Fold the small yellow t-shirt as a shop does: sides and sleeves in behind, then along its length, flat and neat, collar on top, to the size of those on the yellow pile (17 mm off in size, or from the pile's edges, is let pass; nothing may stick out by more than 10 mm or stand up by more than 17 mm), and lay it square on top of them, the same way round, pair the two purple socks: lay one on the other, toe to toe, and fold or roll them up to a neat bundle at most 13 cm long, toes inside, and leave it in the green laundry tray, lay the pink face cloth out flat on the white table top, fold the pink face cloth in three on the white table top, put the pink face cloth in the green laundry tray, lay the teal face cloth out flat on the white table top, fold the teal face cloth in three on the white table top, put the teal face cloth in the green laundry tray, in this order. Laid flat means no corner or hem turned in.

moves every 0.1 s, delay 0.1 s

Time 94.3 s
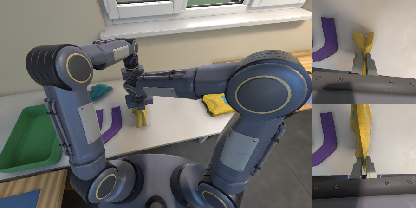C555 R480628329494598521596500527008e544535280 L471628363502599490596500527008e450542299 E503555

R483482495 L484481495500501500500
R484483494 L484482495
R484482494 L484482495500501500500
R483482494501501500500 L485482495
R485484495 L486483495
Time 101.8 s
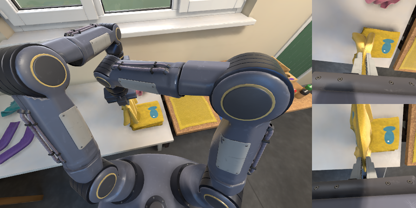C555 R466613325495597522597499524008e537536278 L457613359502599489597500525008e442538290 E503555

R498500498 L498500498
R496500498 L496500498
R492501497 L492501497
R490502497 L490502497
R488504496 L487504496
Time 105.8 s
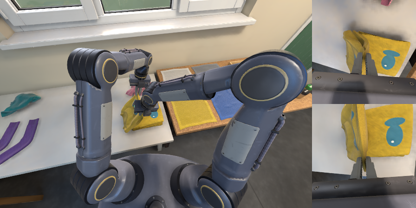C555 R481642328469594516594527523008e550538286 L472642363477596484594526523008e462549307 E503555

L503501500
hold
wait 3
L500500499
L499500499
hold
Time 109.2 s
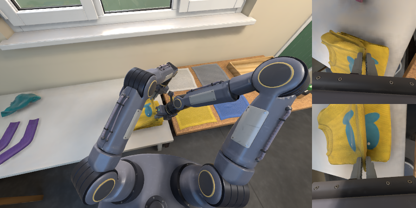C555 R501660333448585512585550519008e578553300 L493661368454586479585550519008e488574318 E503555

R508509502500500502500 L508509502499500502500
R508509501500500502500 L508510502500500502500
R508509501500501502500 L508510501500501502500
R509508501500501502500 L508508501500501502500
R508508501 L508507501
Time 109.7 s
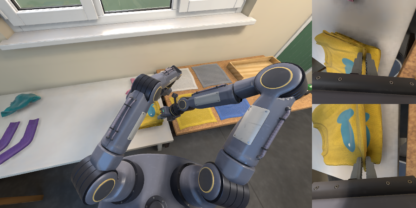C555 R506665334444582512583554518008e585559303 L498666369450584479583554518008e492583319 E503555

R507506501 L507506501
R505504500 L505504500
R504503500 L503503500
hold
hold
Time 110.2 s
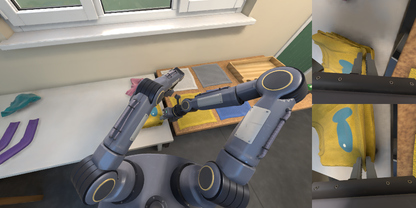C555 R509668335443581512582555517009e589563304 L502669370449583479582555517008e494588320 E503555

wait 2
R500499500 L500498499
R499497500500500500515 L500497498500500500516
R499497500 L500497498
R500497500 L499497499
R500497499 L499497499
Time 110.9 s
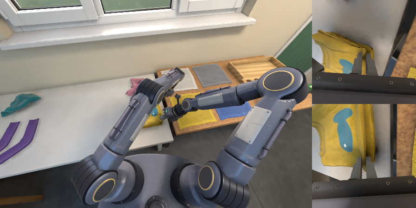C555 R509668335443581512582555517011e590563303 L502668369449583479582555517008e495588320 E503555

R499497499 L499497499
hold
L499498499
hold
hold
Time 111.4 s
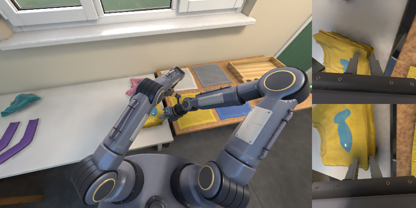C555 R509667335443581512582555517024e590562303 L502667369449583479582555517024e494588320 E503555

R502497499 L502498499
R504496500 L504496500
R506495501 L507495500
R508494501 L508494501
R509492501 L508492501
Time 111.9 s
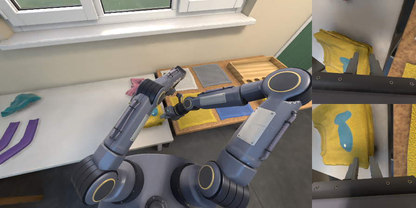C555 R511666336443581512582555517024e591562301 L504666370449583479582555517024e495589320 E503555

R508490501 L508490501
R507488501 L508488500
R506487501 L507487500
R504489500500499498500 L503488500501500498500
R502491499501499497500 L499490501501500496500
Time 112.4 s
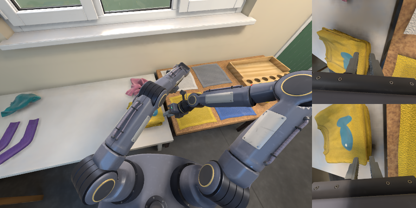C555 R516660337443582512582555517024e595560296 L508661371449583479582555517024e497591319 E503555

R500491498501498495500 L496488501502501493500
R501490497502497494500 L495486501504501490500
R501487498503497492500 L494482500505502487500
R502486498503497492500 L491481499505502487500
R502486498503497491500 L489481499505502487500
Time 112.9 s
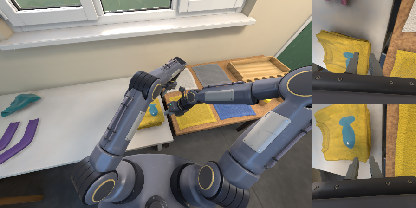C555 R517655336452587512586545523024e590552292 L507654371463592485590539518024e491577317 E503555

R502487499502497492500 L488482498504501487500
R502488499501498494500 L485482496504500489500
R503489500500500495500 L482482495503500492500
R503489500500500496500 L478482494503500494500
R503490500499501497500 L472482493503500494500
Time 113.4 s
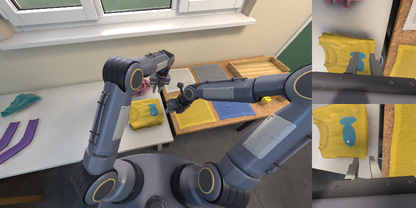C555 R519649336462591513590534526024e584546286 L500645370481598492596521519024e477559312 E503555

R502490500499501497500 L467482492503500494500
R502491500499501496500 L466483491502500494500
R503491500500500496500 L465485491502500494500
R503491500500500497500 L463486490502499494500
R503491500499501497500 L463489490503499494500
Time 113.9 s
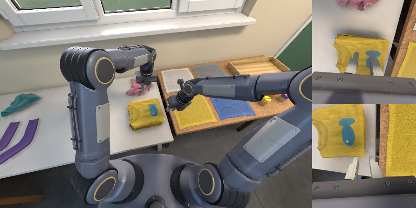C555 R520644336467594512592529525024e582543283 L483637366492600497598509520024e461546304 E503555

R503492500499501497500 L465492490503500494500
R503492500499500497500 L466496490502500495500
R502493500499500497500 L468498490
R502492501499501496500 L469499489500500499500
R502493501499501496500 L469499488
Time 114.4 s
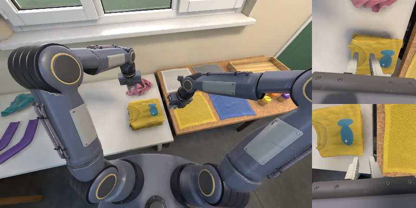C555 R522640337473596510594524524024e581541281 L465634362500600500598500520024e446540295 E503555

R501492501499500497500 L469499486
R502493502499500497500 L470499485
R502493502499500497500 L470499484
R501494503498500497500 L470499484
R501494503498501497500 L470499483
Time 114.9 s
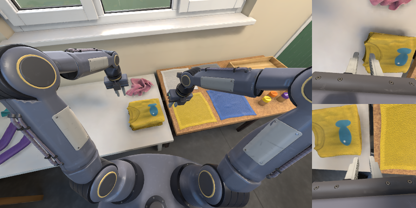C555 R523637338478597509595519523024e580541281 L449634354500600500598500520024e437537288 E503555

R501494504499501497500e499502506 L471500483
R501494503499500497500e499502505 L473500483
R500496503499500497500e498502505 L476499485
R500497502 L482499488
R500497501500500499500 L488499491
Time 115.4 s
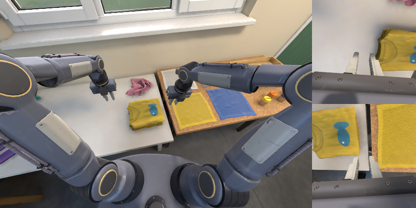C555 R523634341484598506597515521024e579541284 L435634347500600500598500520024e431535280 E503555

R501498500500500499500 L494499495
hold
hold
hold
L504501501500500500504
L509503503500500500514
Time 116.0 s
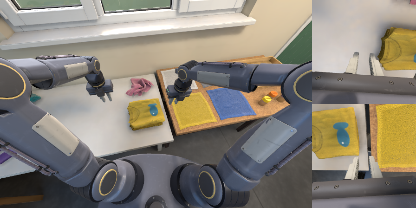C555 R523634341485599506597514521024e578541284 L433634345500600500598500520024e430535278 E503555

L515506505
L519508506500500500527
L523510507
L525511508501500500530
L527513509
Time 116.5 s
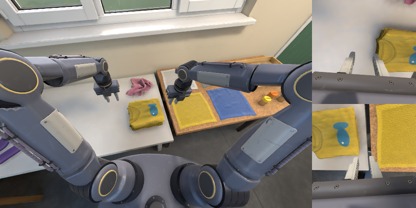C555 R523634341485599506597514521024e578541284 L441637348500600499598500520048e433536283 E503555

L526513508500500500514
L527514508
L526514508500500500510
L526515507
L526514507501500500504
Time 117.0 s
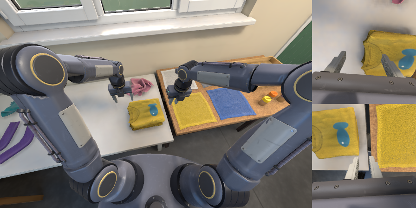C555 R523634341485599506597514521024e578541284 L454645353500600499598500520087e440539292 E503555

L526515507
L525515506500500500505
L525516506
L524516506500500500503
L522515505
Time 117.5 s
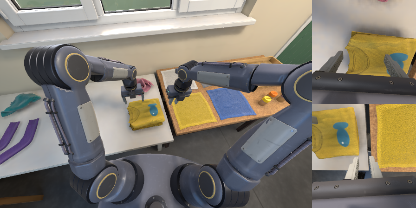C555 R523634341485599506597514521024e578541284 L468653357499600500598501520096e448544301 E503555

L519513504
L515511503
L510507502
L505503500
hold
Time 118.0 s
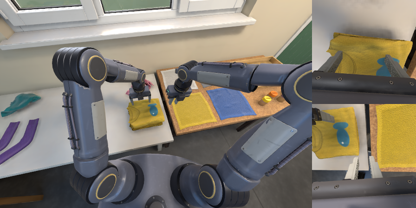C555 R523634341485599506597514521024e578541284 L477660359499600500598501520099e455548306 E503555

L500499499
hold
L500500499
L500502499
L500504499
L499505499
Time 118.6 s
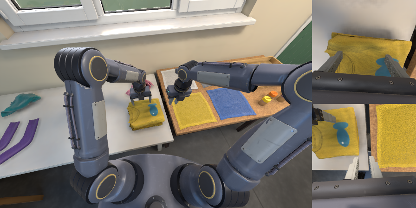C555 R523634341485599506597514521024e578541284 L477661359499600500598501520099e455548306 E503555

L499505499
L500505499
L500505499
L500506499
L499506499
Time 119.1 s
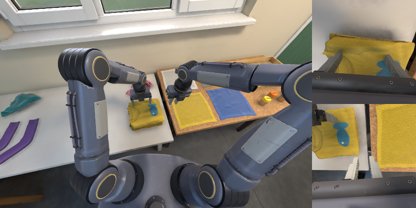C555 R523634341485599506597514521024e578541284 L477663359499600500598501520099e456549308 E503555

L500506499
L500505499
L500505499
L499505499
L499505499
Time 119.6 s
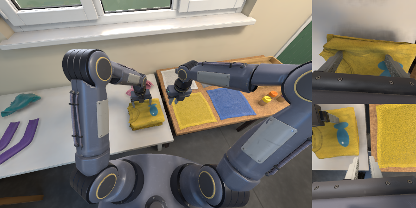C555 R523634341485599506597514521024e578541284 L477667359499600500598501520099e456551310 E503555

L500505499
L500506499
L500506500
L500499499
hold
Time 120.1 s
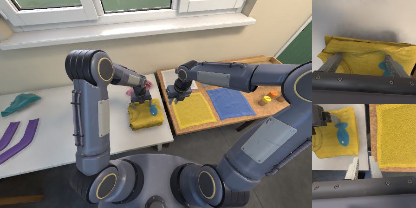C555 R523634341485599506597514521024e578541284 L477669360500600500598500520099e457552311 E503555

hold
hold
hold
hold
L499497499
L499492499
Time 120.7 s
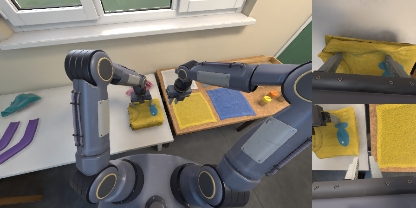C555 R523634341485599506597514521024e578541284 L477668359500600500598500520099e457552311 E503555

L500486499
L500482500
L500480500501500499500
L500480499
L500484499
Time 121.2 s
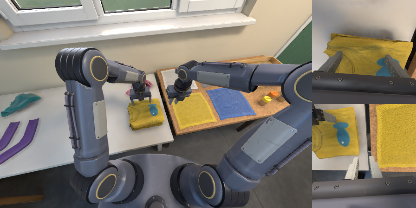C555 R523634341485599506597514521024e578541284 L477661359500600500598500520099e455549307 E503555

L500488499
hold
L500497499
hold
hold
L501500499500502500500
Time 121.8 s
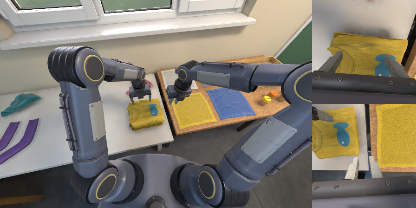C555 R523634341485599506597514521024e578541284 L477657359500600500598500520099e454546304 E503555

L503500499500504500497
L505500498500507500500
L507500498500509500500
L508500498500511500496
L508500499500513500492
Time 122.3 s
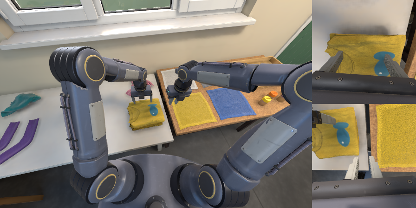C555 R523634341485599506597514521024e578541284 L480657359500600500600500509091e454547305 E503555

L507500499500514500500
L506501499500514500496
L505501498501513500500
L504502498501513500497
L502503499500513500500
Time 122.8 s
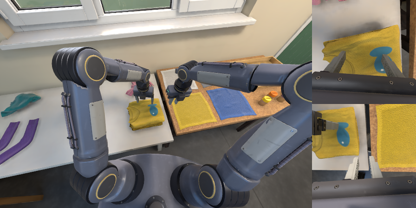C555 R523634341485599506597514521024e578541284 L483658359500600500599500485080e454548306 E503555

L501505499500513500500
L500508499500511500500
L500510499500509500500
L500510499500507500500
L500507499500505500500
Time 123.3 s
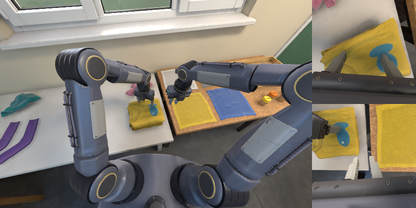C555 R523634341485599506597514521024e578541284 L483662359500600500594500466081e453550308 E503555

L500504499
hold
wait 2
L499500499
L499503499
L500505499
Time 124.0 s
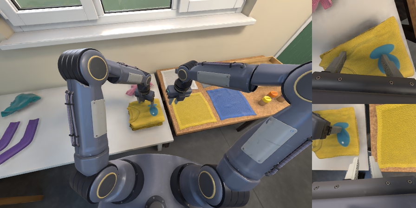C555 R523634341485599506597514521024e578541284 L483663359500600500593500463081e453551310 E503555

L500505499
L500505499
L500506499
L500506499
L499505499
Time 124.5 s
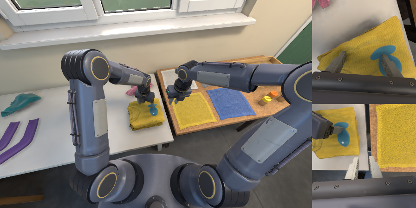C555 R523634341485599506597514521024e578541284 L484666359500600500593500463081e454552311 E503555

L499505499
L500506499
L500506499
L500507499
L500499499
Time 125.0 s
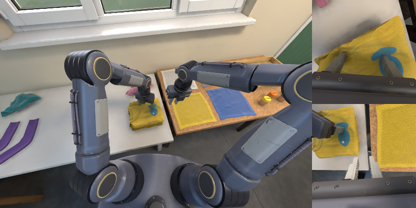C555 R523634341485599506597514521024e578541284 L483669359500600500593500463081e455554312 E503555

hold
hold
hold
hold
hold
L499496499
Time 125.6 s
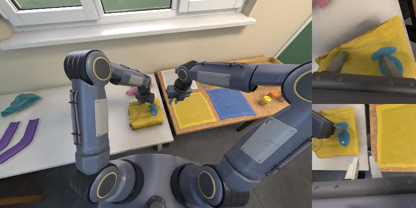C555 R523634341485599506597514521024e578541284 L484668359500600500593500463081e455553312 E503555

L499491499
L499485499
L499480498501500500497
L496477498501496500500
L492476496500492500494
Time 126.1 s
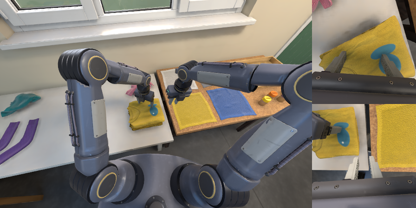C555 R523634341485599506597514521024e578541284 L483663359500600500593500463081e453550309 E503555

L485476495500489500500
L480478493500488500497
L476480491500487500500
L474483490500487500496
L474485490500488500500
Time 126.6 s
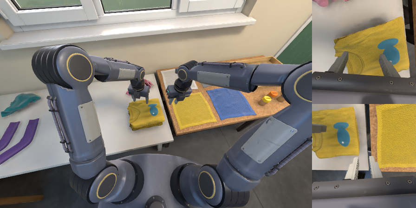C555 R523634341485599506597514521024e578541284 L475651356500600501598500481072e448544301 E503555

L475488490500489500496
L476490490500491500500
L475491489500491500495
L476492488499492500500
L475492488499492500496
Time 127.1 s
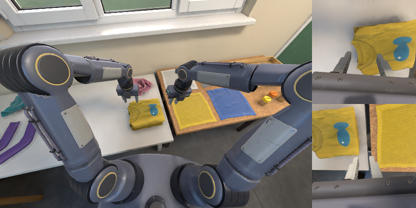C555 R523634341485599506597514521024e578541284 L462645351500600501600500500059e441539292 E503555

L473493487500491500500
L474494487500491500497
L476495487500493501500
L478497488500494501500
L484498491500495500500
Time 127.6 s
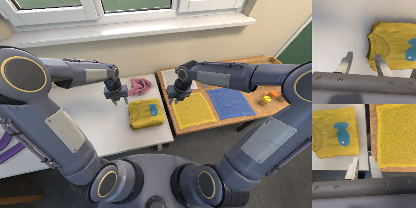C555 R523634341485599506597514521024e578541284 L449642345500600500599500515052e435536284 E503555

L488499494500496500500
L494499496
hold
hold
hold
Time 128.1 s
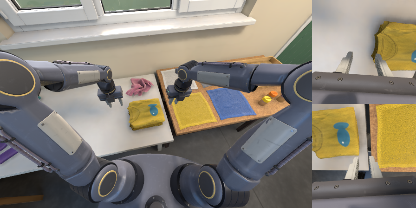C555 R523634341485599506597514521024e578541284 L443642342500600500598500520052e432535281 E503555

B500502501
B500507502
L500500499 B499514505
B499522508
B499529511
B498537513
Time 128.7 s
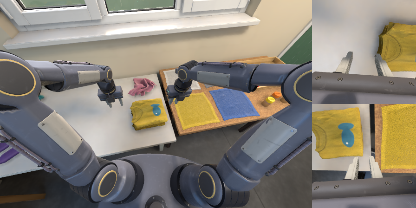C555 R523634341484599506597514521024e577541284 L443642342500600500598500520052e432535281 E503555

B498543515
B497550518
B497555520
B496561522
B497563523
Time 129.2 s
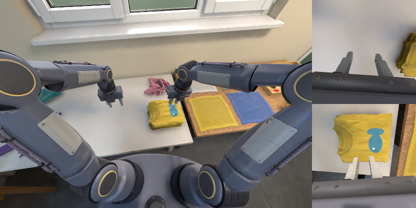C555 R523634341484599506597514521024e577541284 L443642342500600500598500520052e432535281 E503555

B496567525
B496571526
B495574527
B495574527
B495576528
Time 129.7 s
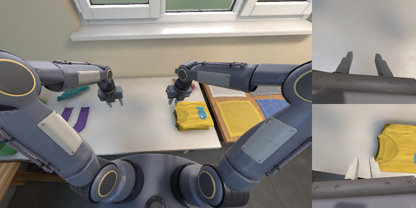C555 R523634341485599506597514522024e578541284 L444642342500600500598500520052e433535280 E503555

B496575527
B496575527
B496572526
B495570525
B496567524
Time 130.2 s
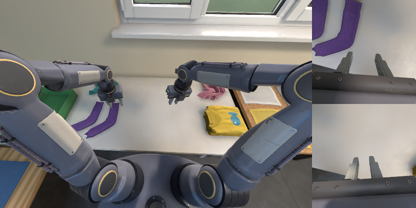C555 R523634341485599506597514521024e578541284 L444642342500600500598500520052e433535280 E503555

B496562522
B497558521
B497551519
B498547517
B498540515
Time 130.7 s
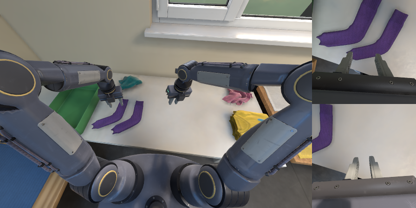C555 R523634341485599506597514521024e578541284 L444642342500600500598500520052e433535281 E503555

B498533512
B499526510
B499518506
B500511504
hold
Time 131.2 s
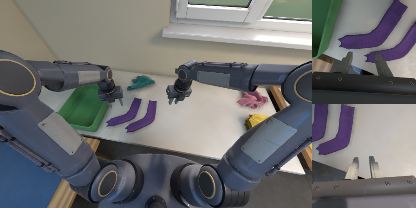C555 R524634341485599506597513521024e579541284 L444642342500600500598500520052e433535281 E503555

hold
hold
hold
hold
R497499501500501500500 L499499499500502500500
